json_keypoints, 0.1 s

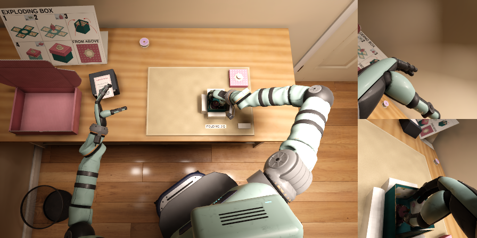R 395 -359 866, 0 0 -100, 97 26 0, 34, tips 13 16 104, 18 62 105, 3 63 105. L 552 18 1168, 0 -99 15, -99 -1 -11, 81, tips 13 10 103, 18 -89 104, 3 -89 105. Base. Camera 149 46 2114, 21 -16 -96, -59 -81 1
{"right": {"points": [394.3, -359.6, 986.5, 368.6, -366.3, 866.4, 420.8, -352.4, 866.6], "thumb": [12.7, 15.9, 104.1], "index": [17.7, 62.1, 105.0], "middle": [2.9, 62.8, 105.2]}, "left": {"points": [552.8, 136.3, 1149.4, 502.4, 17.0, 1162.4, 602.4, 18.4, 1173.5], "thumb": [12.7, 10.3, 103.3], "index": [17.8, -89.0, 104.3], "middle": [3.4, -89.5, 105.3]}, "base": [0.0, 0.0, 0.000]}

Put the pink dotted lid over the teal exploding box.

{"right": {"points": [390.9, -368.3, 1015.2, 367.9, -368.0, 894.3, 421.8, -358.9, 896.4], "thumb": [12.9, 16.3, 104.2], "index": [17.6, 62.2, 105.0], "middle": [2.9, 63.1, 105.2]}, "left": {"points": [552.8, 136.5, 1149.3, 502.4, 17.2, 1162.2, 602.4, 18.6, 1173.5]}, "base": [0.1, 0.1, 0.000]}
